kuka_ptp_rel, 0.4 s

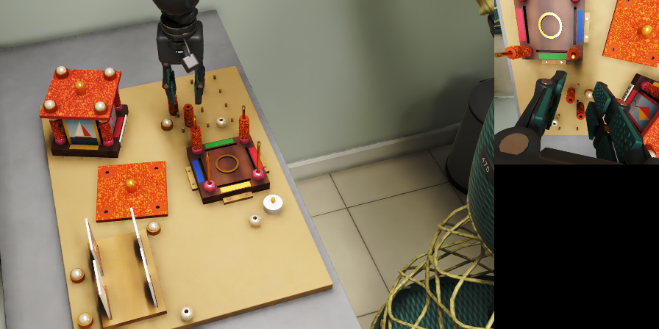R joints 136 43 37 109 -62 -66 -41, 706 -272 178, 0 0 -100, 100 -9 0, 38. Torso joints 595. Camera 691 693 1077, -7 -64 -76, -99 11 0

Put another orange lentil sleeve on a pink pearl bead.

PTP_REL {A1 -4.36, A2 4.82, A3 -2.02, A4 -4.51, A5 -4.27, A6 0.79, A7 -15.02}
SET_torso({t1 0.9})
